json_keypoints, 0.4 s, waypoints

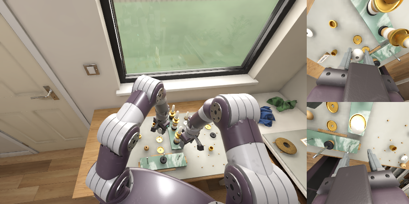R 388 -56 184, 0 1 -100, 75 -66 -1, 58. L 439 115 158, 0 0 -100, -44 -90 0, 38. Base. Camera 18 26 905, 64 22 -74, 32 -95 0
{"right": {"points": [388.2, -56.7, 304.2, 358.7, -30.2, 184.5, 416.8, -81.6, 183.9]}, "left": {"points": [438.5, 115.4, 278.5, 426.1, 89.1, 158.4, 452.0, 141.6, 158.5]}, "base": [0.0, 0.0, 0.000]}

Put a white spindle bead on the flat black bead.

{"right": {"points": [424.3, -204.7, 276.0, 397.0, -182.1, 156.1, 451.6, -226.8, 156.0]}, "left": {"points": [329.0, 43.6, 316.4, 315.4, 22.7, 196.5, 339.5, 64.9, 196.3]}, "base": [-0.1, -0.1, 0.000]}
